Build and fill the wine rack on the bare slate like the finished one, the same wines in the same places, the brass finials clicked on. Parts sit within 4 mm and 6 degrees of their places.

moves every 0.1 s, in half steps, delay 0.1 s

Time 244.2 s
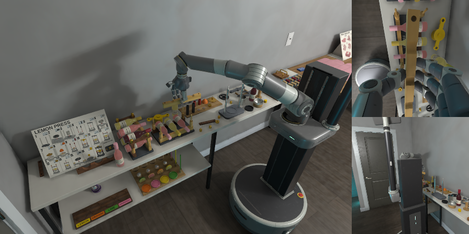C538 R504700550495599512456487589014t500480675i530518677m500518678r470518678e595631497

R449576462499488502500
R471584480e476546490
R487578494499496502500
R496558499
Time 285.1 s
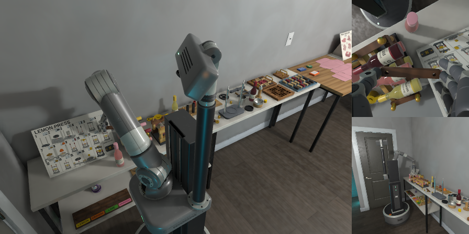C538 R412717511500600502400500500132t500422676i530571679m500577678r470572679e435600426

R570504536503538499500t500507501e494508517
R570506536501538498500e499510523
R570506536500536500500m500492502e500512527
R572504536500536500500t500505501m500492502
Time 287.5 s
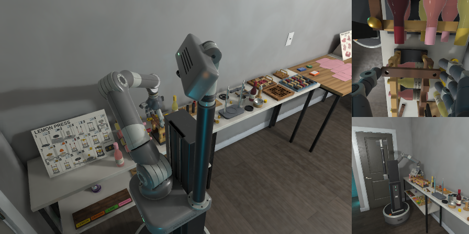C538 R467727539503600501450501586131t500423676i530571679m500578677r470572679e436616454

R502510501
R502510501t500503501m500493501
R501510498t500504501m500492501
R501510498t500506501i500499500r500499500
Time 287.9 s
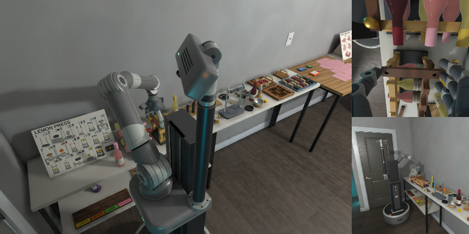C538 R467730539503600501450501586132t500422676i530571679m500577678r470572679e435617455

R500506500
hold
R500500500
Rt500505501
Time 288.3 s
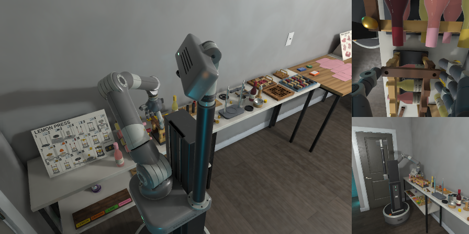C538 R467731539503600501450501586131t500422676i530571679m500577677r470572679e435617455

R500502500t500504501i500501500m500494502r500501500
R500510500
R500518500
R500518500t500505501m500492501
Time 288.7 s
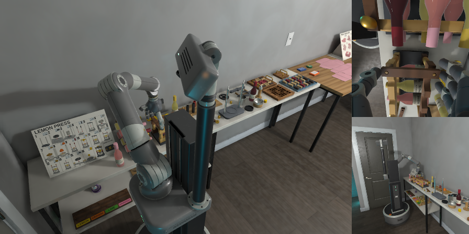C538 R467733539503600501450501586132t500422676i530571679m500577678r470572679e435617456

R500512500t500504501i500499500m500494501
R500506500t500501500i500499500m500498500
Rt500499500i500501500m500501500r500501500
Rt500498500i500503500m500503500r500502500
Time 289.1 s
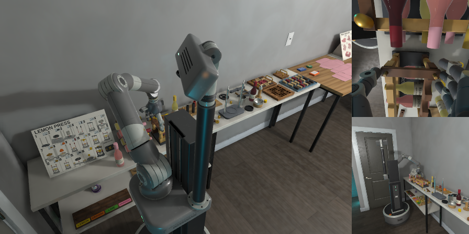C538 R467735539503600501450501586133t500422676i530571679m500578678r470572679e434619457

Rt500497500i500505500m500504500r500504500
Rt500496500i500505500m500504500r500505500
Rt500494501i500508500m500504501r500508500
Rt500496500i500507499m500501500
Rt500498500
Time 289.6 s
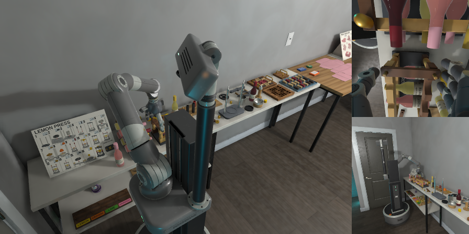C538 R467735539503600501450501586144t500416676i530578679m500584678r470579679e434619457

Rm500499500
R500496500i500501500r500501499
R499476497i500501500
R494454494500498500500t500498500i500503500m500502500r500503499
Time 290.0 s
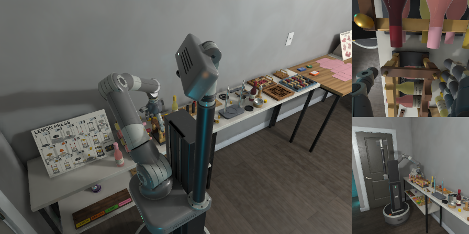C538 R467735539503600501450501586145t500415676i530582678m500583678r470582679e435619457

R477448480499486502500r500502500
R458456467499472502500
R450466461500466500500
R448474458500466500500
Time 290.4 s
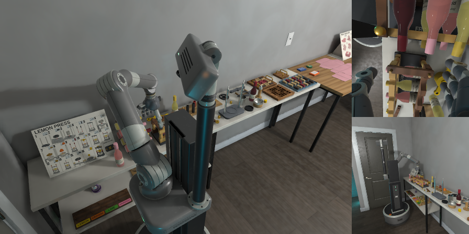C538 R462725535502600502440500580149t500413676i530585678m500585678r470585678e436611449

R447480457497466501500e500470454
R447484457497466501500e502474456
R447488457500464500500e505476458
R447492457500464500500
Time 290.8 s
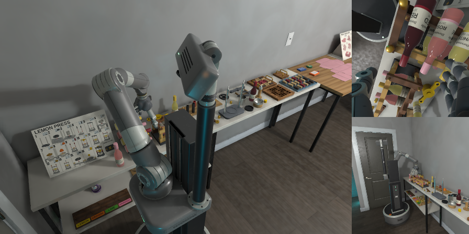C538 R450720526501600502421500562149t500413676i530585678m500585678r470585678e437604438

R447496457497466501500
R448500460497466501500
R453502464497470501500
R462504469498474499500
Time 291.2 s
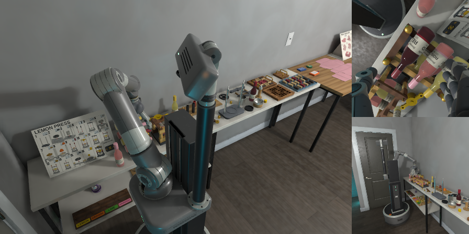C538 R438719517500600502407499538149t500413676i530585678m500585678r470585678e439599430

R472504476500480500500
R480504485499488502500
R490502492
R499502497
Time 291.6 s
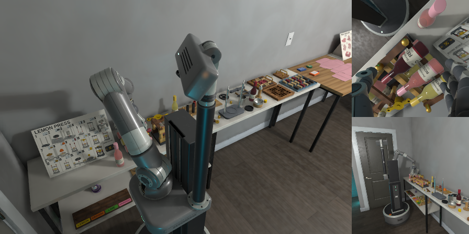C538 R431720511500600502403499523149t500413676i530585678m500585678r470585678e439598427

R500500500500500500500
hold
R500500500
B497500500
B491500500
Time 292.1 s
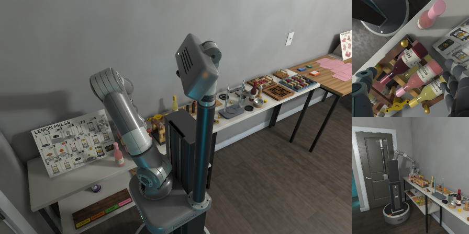C538 R431720511500600502403499522149t500413676i530585678m500585678r470585678e439598427

B483500500
B476500500
B470500500
B464500500
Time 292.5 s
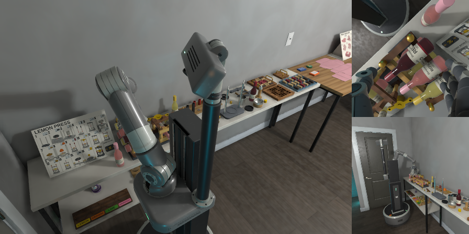C538 R438720515500600502403499523149t500413676i530585678m500585678r470585678e448598432

B457500500
B452500500
B447500500
B443500500
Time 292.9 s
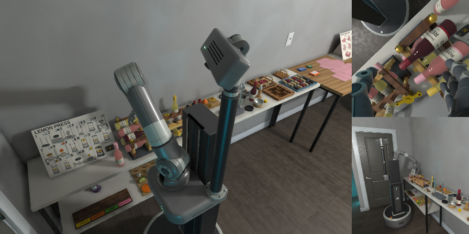C538 R455720525500600502403499523149t500413676i530585678m500585678r470585678e466598443

B439500500
B436500500
B433500500
B431500500
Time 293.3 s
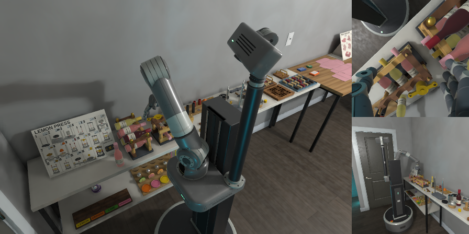C538 R476720537500600502403499523149t500413676i530585678m500585678r470585678e484598453

B430500500
B429500500
B429500500
B430500500
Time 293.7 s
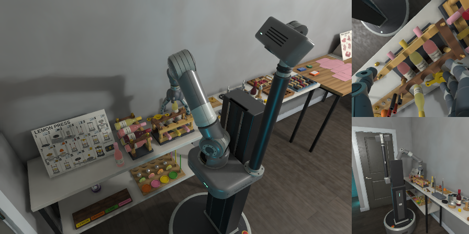C538 R506720555500600502403499523149t500413676i530585678m500585678r470585678e518598473

B431500500
B433500500
B436500500
B440500500
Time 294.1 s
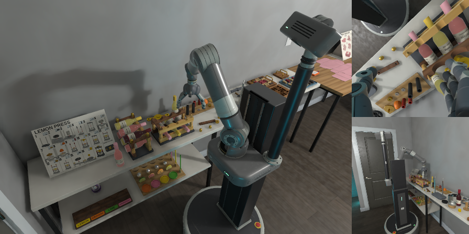C538 R529720568500600502403499523149t500413676i530585678m500585678r470585678e538598484

B444500500
B448500500
B453500500
B459500500
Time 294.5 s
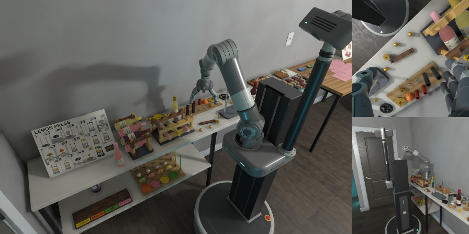C538 R554720583500600501403499523149t500413676i530585678m500585678r470585678e564598500

B465500500
B471500500
B477500500
B484500500
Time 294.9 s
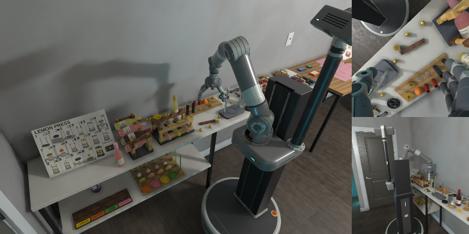C538 R565720589499600501403499523149t500413676i530585678m500585678r470585678e573598505

B491500500
hold
hold
R496516494500492500500
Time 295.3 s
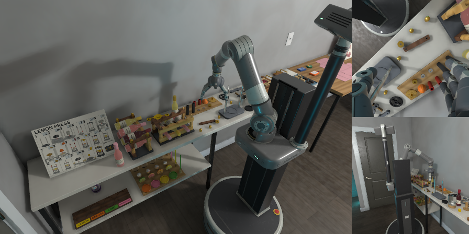C538 R569720592499600501403499523149t500413676i530585678m500585678r470585678e578598508

R491534489500484500500
R486552485500476500500
R483564482500470500500
R482570477500468500500
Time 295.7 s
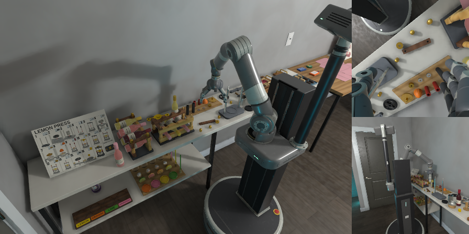C538 R567729589499600501400499508149t500413676i530585678m500585678r470585678e575600511

R480570477499466502500
R480572477499466502500
R482570479500468500500
R483564482500472500500
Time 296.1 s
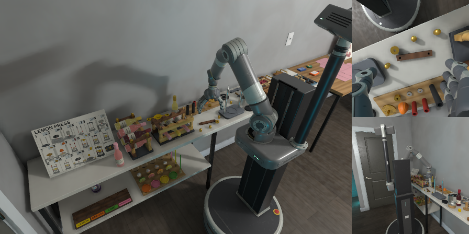C538 R562745584499600500402499482149t500413676i530585678m500585678r470585678e571605517

R486556485500478500500
R492544491499486502500
R499530497
R501516498
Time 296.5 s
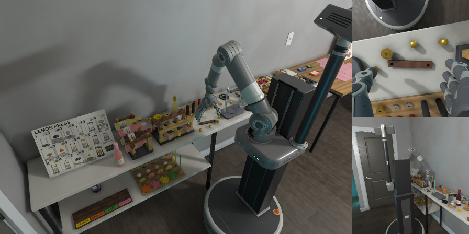C538 R560756581499600499405499469149t500413676i530585678m500585678r470585678e569609521

hold
hold
hold
hold
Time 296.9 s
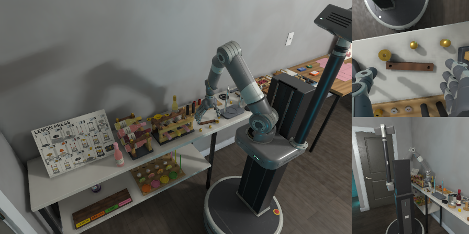C538 R560758581499600499405499468149t500413676i530585678m500585678r470585678e569610523

hold
R502500501
R501500503
hold
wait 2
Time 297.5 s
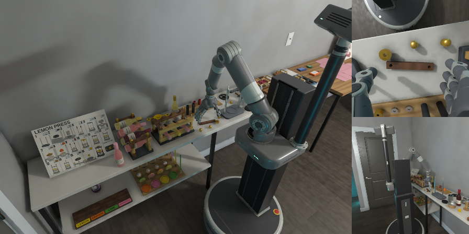C538 R560758582499600499405498469149t500413676i530585678m500585678r470585678e569610523

R501514498
R499528497501500498500
R498536499
R498536499
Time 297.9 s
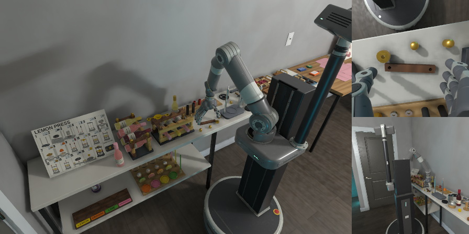C538 R560763581500600500405499469149t500413676i530585678m500585678r470585678e567613525

R500530500
R500520500e491514510
R501510498
hold
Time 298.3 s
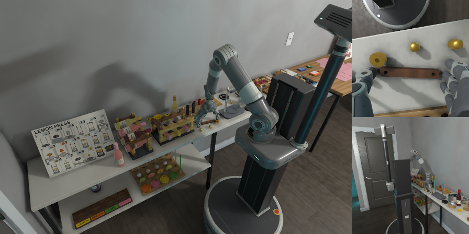C538 R559768581500600499405499469149t500412675i530585678m500585678r470585678e565616528

hold
Rt500506500i500495500m500495500r500496500
Rt500512500i500488500m500488500r500489500
Rt500505502i500498501m500498501r500498501
